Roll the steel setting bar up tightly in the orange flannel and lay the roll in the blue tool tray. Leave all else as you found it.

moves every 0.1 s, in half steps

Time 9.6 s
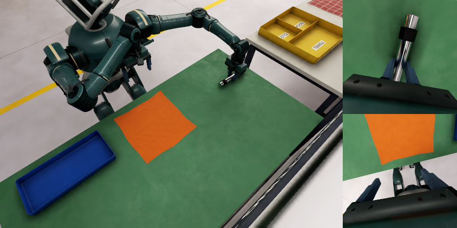C555 R458674427500600500421500439110e416646372 L582720465500600500561500421027e533661522

hold
hold
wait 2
R500502494500502500460 L498482496
R497504484500508500460e481488489 L494462492
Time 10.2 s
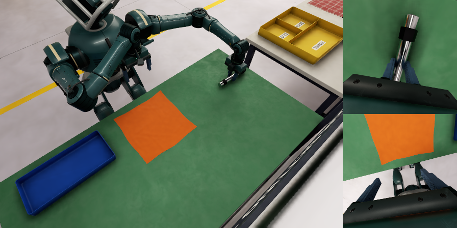C555 R459674426500600500421500439104e416646372 L581719465500600501561500421026e533661522

R490510458500520500460e453476472 L485434483
R485516431500534500460e428466463 L471414473
R482522405500546500460e406456460 L450416454e501474488
R481524391500550498460e400462464 L433434439e503476480
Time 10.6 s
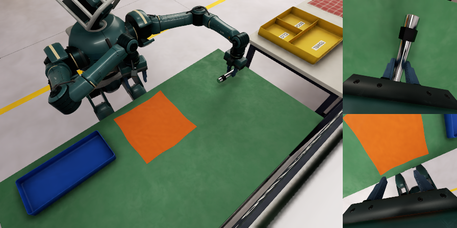C555 R456677412500600500409500459068e401639365 L575705459500600500561500421026e533657521

R481522393500550498468e415490470 L417450426e507482472
R481522401500548500500e435512475 L408460418e506486460
R484522407500544500500 L404468412e508488448
R484520413500540500500 L402476410498500500500e505484444
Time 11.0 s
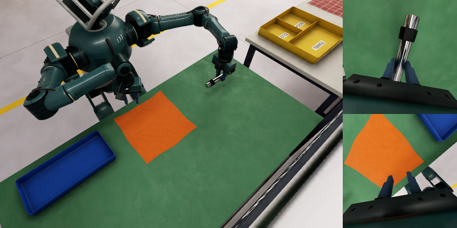C555 R452682390500600501400500495036e385639359 L556697442501600500561500421026e535654513

R486518419498538500500 L400484412
R486518423498538500500 L402486414
R487518425500536500500 L402490412
R487518425500536500500 L400494410
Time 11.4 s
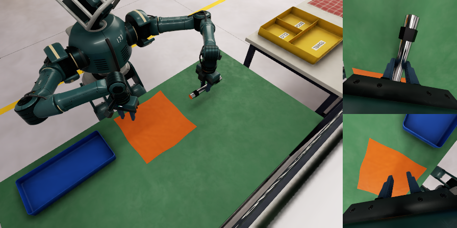C555 R449687372500600501403500523036e377643356 L535695423500600500561500421026e535651497

R487518425498536500500 L402498412
R487518425498536500500 L402502414e478488407
R486518421500538498500 L402506414e470490403
R486518415500540498500 L400510412e461498400
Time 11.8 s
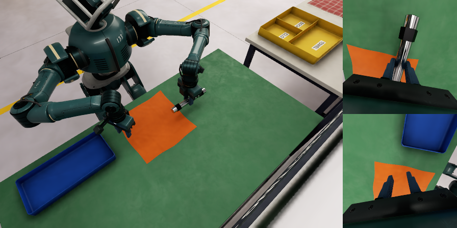C555 R446691355500600500413500549036e373646355 L513697403500600500561500421026e531649476

R484520411500542500500 L402516412e454502402
R484522409500542500500 L404522414e446504404
R486518421498538500500 L412530422e444512416
R489514440498530500500 L423538433e445520426
